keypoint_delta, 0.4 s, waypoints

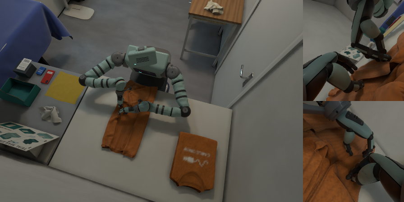R -226 1300 560, -1 100 -5, -14 -5 -99, 0, tips 10 44 101, 17 34 102, 1 41 105. L -217 1285 487, -63 76 -15, 74 65 17, 30, tips 13 -18 104, 17 -61 105, 3 -61 105. Base. Camera 1315, 1 91 42, 100 -1 0

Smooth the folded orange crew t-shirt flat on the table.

R500501500500500500500500500t505513493i498489494m503492496 L479500499504503501497497500t500500500i500500500m500500500 B500500500
